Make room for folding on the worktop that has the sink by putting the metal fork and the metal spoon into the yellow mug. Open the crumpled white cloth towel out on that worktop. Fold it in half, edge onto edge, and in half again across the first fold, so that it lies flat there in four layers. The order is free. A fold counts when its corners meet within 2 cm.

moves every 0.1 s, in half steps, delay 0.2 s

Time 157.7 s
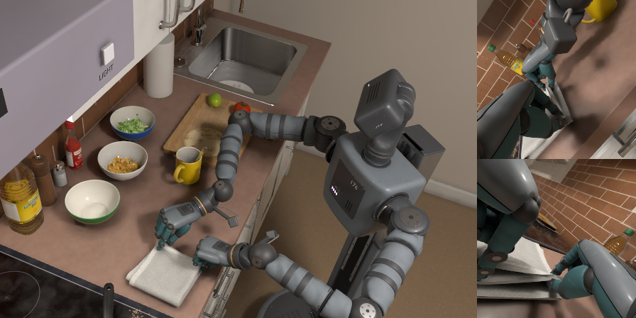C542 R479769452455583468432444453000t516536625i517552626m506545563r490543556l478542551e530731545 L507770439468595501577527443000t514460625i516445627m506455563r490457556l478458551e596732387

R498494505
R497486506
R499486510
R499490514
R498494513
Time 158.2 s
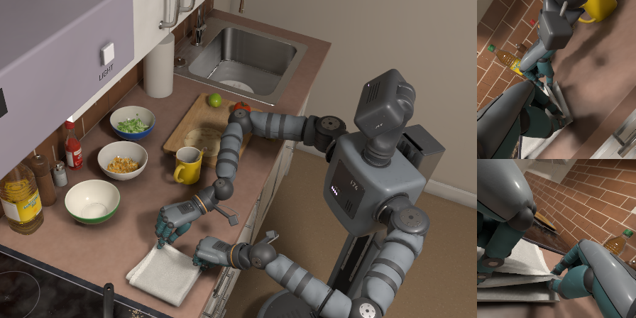C542 R479767452455583467432444453000t516536625i517552626m506545563r490543556l478542551e530730545 L507770439468595502577527443000t514460625i516445627m506455563r490457556l478458551e596732387

hold
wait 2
Rt501515495i502487495m500500503r500499502l500499501 Lt503488495i503515494m500500502r500501502l500501501
Rt499501498i499503499m500498507r500498506l501499503 Lt502502498i500500498m500501507r500502506l501501503
Rt499492499i497516501m500500508r500499506l501498507 Lt501512500i498489500m500501507r500503507l501503506
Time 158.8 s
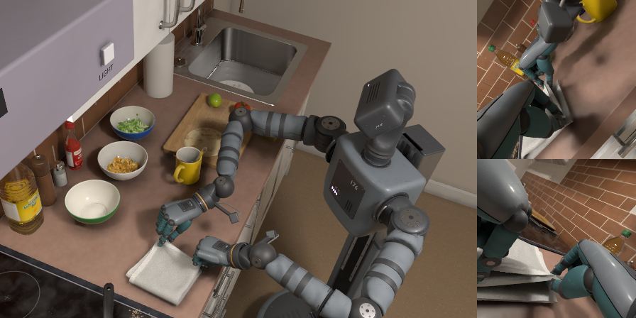C542 R479767453455583468432444453000t516536626i517552626m506545563r490543556l478542551e530729547 L507770439468595502577527443000t514460625i516444627m506455563r490457556l478458551e596732387

Rt499491499i497518500m500500506r500498508l500499505 Lt501514500i498490498m500500506r500501507l501502507
Rt499490499i498516499m500500503 Lt501512501i499490499m500500502r500500505
Rt499495500i499505499m500500502l500500502 Li500496499m500500502
Rt500499500i500499500m500500502 Lt500501500i500499500m500500502r500500502l500500501
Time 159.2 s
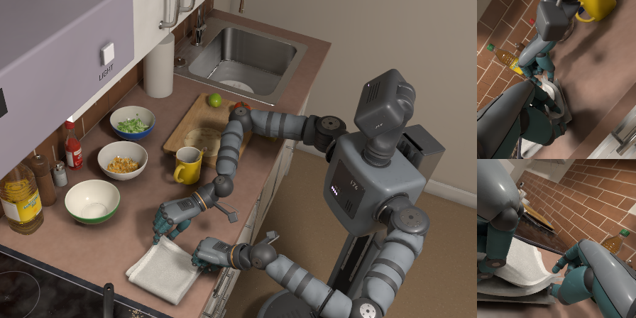C542 R478766454454583468432444453012t515529624i515566626m506544571r490541564l478540557e530729547 L508770439469595501578526443009t515470624i515436625m507456571r490460564l479461557e597732387

Rm500500502r500500501 Ll500500501
Rl500500501 Lm500500502
Rm500500501
hold
R504500503 L504498503
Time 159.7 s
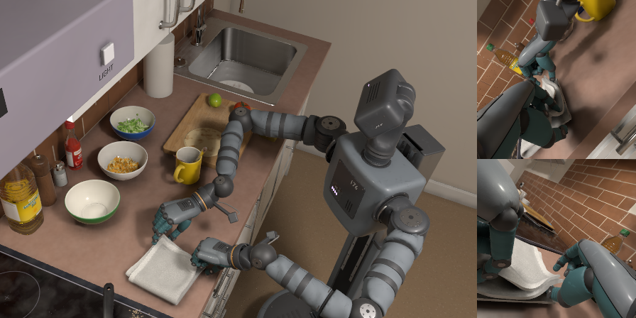C542 R479767454454583468432444453015t515526624i515568626m507543573r490540566l478540559e530729547 L508770439469595501578526443013t515473624i515433625m507456573r490460566l478461560e597732387

R509500513 L508496511
R515498524 L514490522498498501500
R517488532502500499500e507484526 L522484529500496504500e500496500
R520474533503502496500 L530480530503492510500e509502495
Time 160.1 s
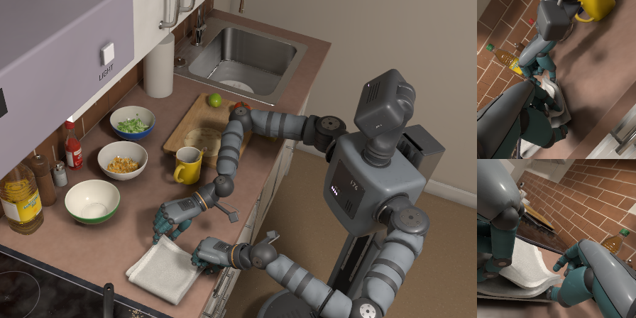C542 R479767455454583468432444453015t515526624i515567626m507544574r490540566l478540559e530730548 L508770440469595501578526443013t515473624i515433625m507456574r490460566l478461560e597732387

R519452526503504496500 L536478521502484517500
R517436518503504494500 L539476513503480523500
R514430513505504493500 L537476510504478528500
R515434510505502493500 L534482509502478529500
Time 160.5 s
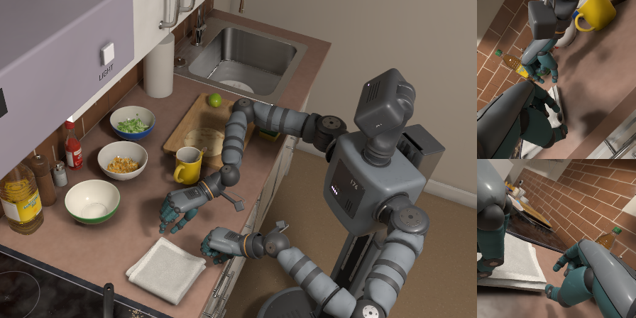C542 R483761462455584470430446454015t515526624i515567626m507544574r490540566l478540559e532725554 L514766446462592499579532448013t515473624i515433625m507456574r490460566l478461560e599733386

R516444509504502495500e502462499 L530492509499478528500
R517450507504504495500 L526500511496478527500
R516454505503504494500 L526502511495478528500
R515454503502504495500 L525504512493478529500
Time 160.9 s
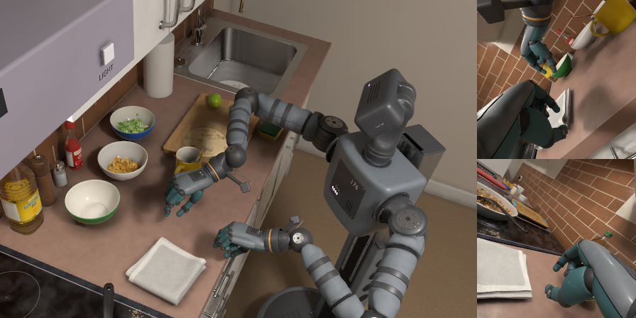C542 R486747464459587473426451454015t515526624i515567626m507544574r490540566l478540559e533716556 L520762448444582492578550462013t515473624i515433625m507456574r490460566l478461560e604744386

R516456505503504496500 L525506512493478529500
R518456504504504495500 L525506512495480528500
R515460503 L521504509494482523500e505538531
R513468502503502496500 L517502507494486519500e501526527
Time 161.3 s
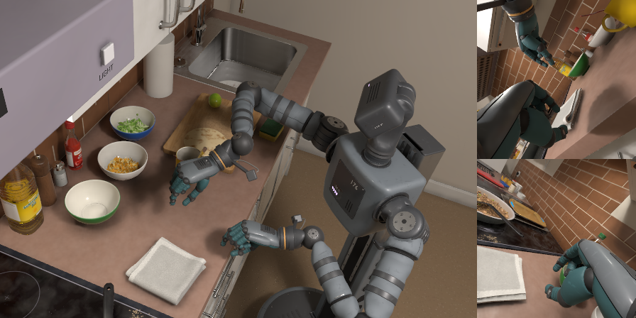C542 R489737466461589477423455455015t515526624i515567626m507544574r490540566l478540559e533711556 L525763450430568478571564473013t515473624i515433625m507456574r490460566l478461560e606757393

R507484501 L509500504497492511500e499514514
L503500501
hold
hold
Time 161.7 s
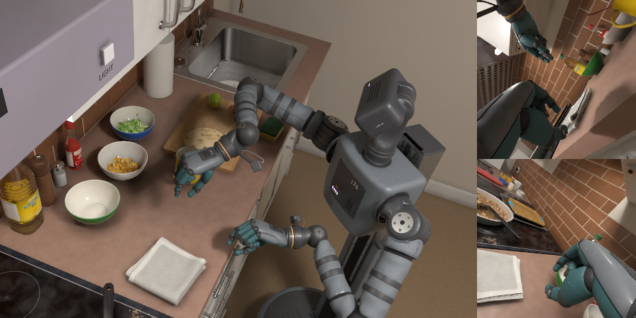C542 R492731467464591479421458455015t515526624i515567626m507544574r490540566l478540559e534707555 L528763451424557469565573478013t515473624i515433625m507456574r490460566l478461560e607764399

L502482499500500504500t500504500i500497500
L500464500501502506500t500508500i500493500
L496448500501502506500
L493438499502502508500
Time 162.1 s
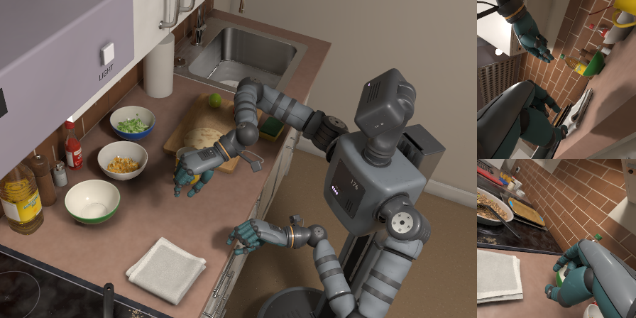C542 R491731466464591479421458455015t515526624i515567626m507544574r490540566l478540559e534707555 L528762451424556469564574478014t515473624i515433625m507456574r490460566l478461560e606763399

L495434498502504508500e476472493
R504498500 L495436498502504508500e475468491
R504498500 L495446498501502506500
L498458501501502506500
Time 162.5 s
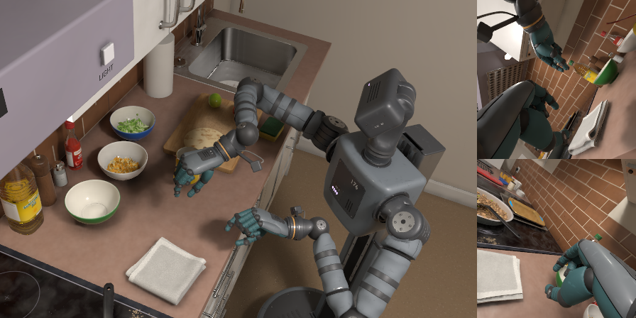C542 R491731466464591479421458455015t515526624i515567626m507544574r490540566l478540559e534707555 L526749451420553471559577477024t515480624i515426625m507456574r490460566l478461560e602759398

L501476502
hold
hold
hold
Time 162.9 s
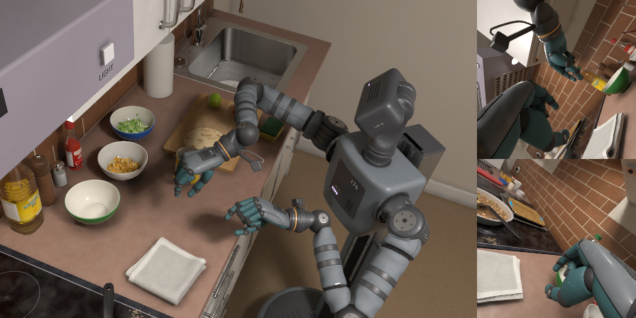C542 R492731466464591479421458455015t515526624i515567626m507544574r490540566l478540559e534707555 L525739451418550473556580477024t515481624i515426625m507456574r490460566l478461560e598756397

hold
hold
L504502498
hold
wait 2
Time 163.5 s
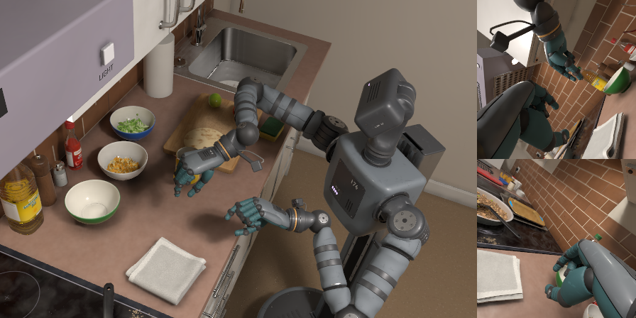C542 R492731467464591479421458455015t515526624i515567626m507544574r490540566l478540559e534707555 L525740451418550473556580477024t515481624i515426625m507456574r490460566l478461560e598756397

hold
hold
hold
hold
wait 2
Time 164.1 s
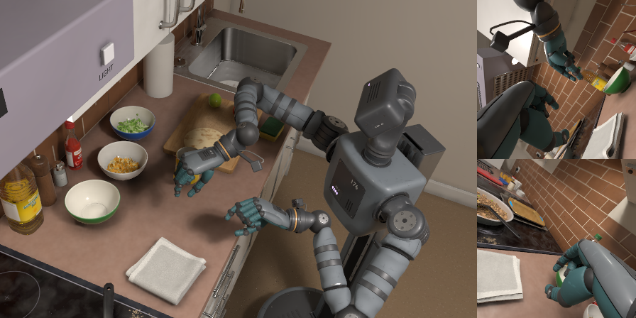C542 R492731466464591479421458455015t515526624i515567626m507544574r490540566l478540559e534707555 L525740451418550473556580477024t515481624i515426625m507456574r490460566l478461560e599756397

hold
hold
hold
hold
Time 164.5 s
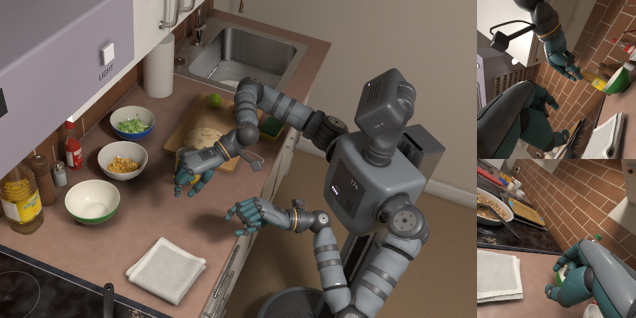C542 R492731466464591479421458455015t515526624i515567626m507544574r490540566l478540559e534707555 L525740451418550473556580477024t515481624i515426625m507456574r490460566l478461560e599756397

hold
hold
hold
hold
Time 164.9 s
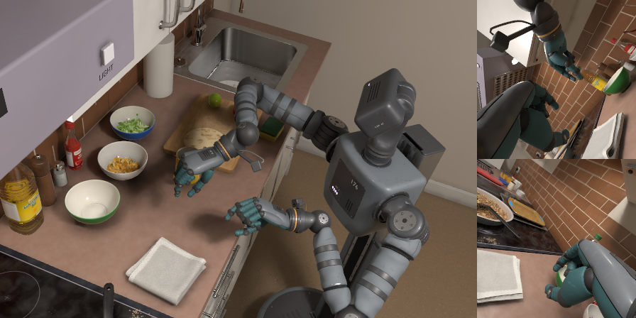C542 R492731466464591479421458455015t515526624i515567626m507544574r490540566l478540559e534707555 L525740451418550473556580477024t515481624i515426625m507456574r490460566l478461560e599756397

done
